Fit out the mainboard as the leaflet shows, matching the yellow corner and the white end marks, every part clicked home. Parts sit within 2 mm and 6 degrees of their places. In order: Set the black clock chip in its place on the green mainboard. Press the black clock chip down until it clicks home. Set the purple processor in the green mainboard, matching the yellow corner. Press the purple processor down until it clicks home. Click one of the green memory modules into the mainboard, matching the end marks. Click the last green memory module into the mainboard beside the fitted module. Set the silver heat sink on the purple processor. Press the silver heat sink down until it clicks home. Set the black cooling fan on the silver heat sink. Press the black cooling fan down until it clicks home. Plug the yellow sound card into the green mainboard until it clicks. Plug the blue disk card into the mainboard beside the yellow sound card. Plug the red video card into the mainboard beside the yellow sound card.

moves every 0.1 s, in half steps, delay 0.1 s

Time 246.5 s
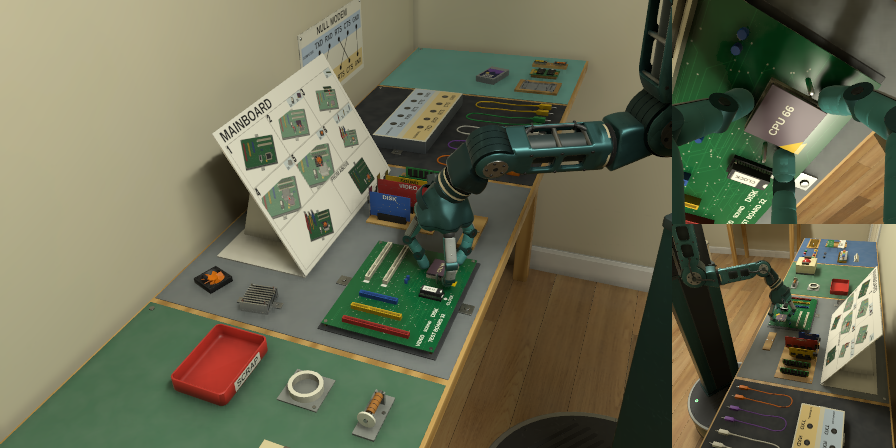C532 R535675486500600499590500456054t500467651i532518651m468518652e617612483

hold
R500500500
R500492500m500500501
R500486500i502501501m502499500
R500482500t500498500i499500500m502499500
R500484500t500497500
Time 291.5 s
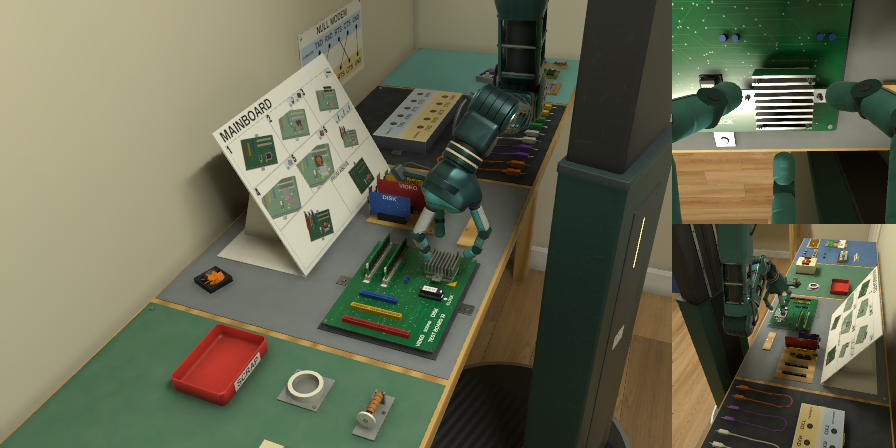C532 R536664486493600504583503556066t500458652i536521652m465520652e581626551

hold
Rt500512500i489494500m511493500
Rt500519504i488493504m512493504
Rt500519503i488493503m512493503
Rt500522499i488493502m513492501
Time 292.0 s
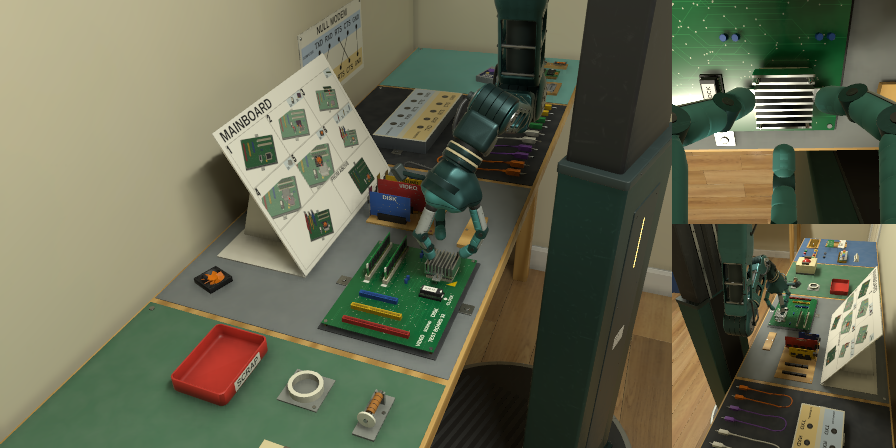C532 R536664485494600504583503556041t500474656i526515655m474515656e580626550

Rt500517497i484491498m517490497
Ri484491497m515491497
hold
hold
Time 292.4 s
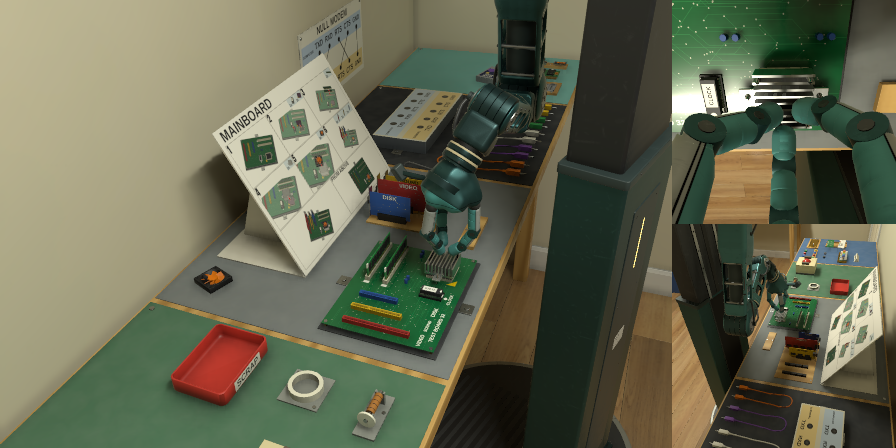C532 R536664485494600504583503556006t500491653i512507654m490506653e580626550

hold
hold
R498506501496500493500t500505500i495497500m504497500
R495514503493500486500t500511494i486492491m514492491
R495518503495500488500t500525483i469482474m531482473
